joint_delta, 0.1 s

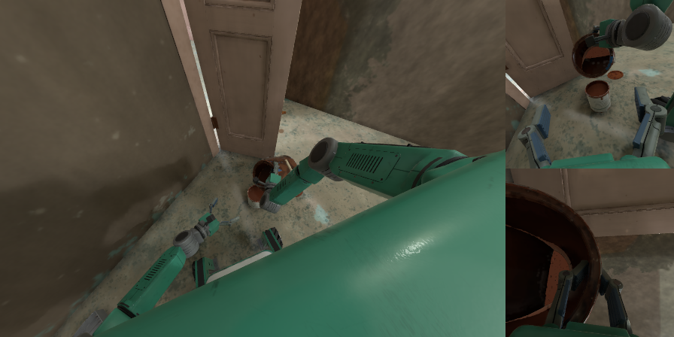R joints 50 12 43 60 -3 98 80, 509 -313 293, 84 -53 -9, -8 -28 96, 4. L joints 7 14 128 69 -45 -19 54, 392 -21 266, 45 -84 -30, -88 -47 0, 116. Torso joints 16. Base. Head -22 57. Camera 108 -28 1005, 50 -20 -84, -38 -93 0

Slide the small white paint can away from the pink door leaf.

R499497497495498510495496 L499500501500500499499500 B500500500 E501500
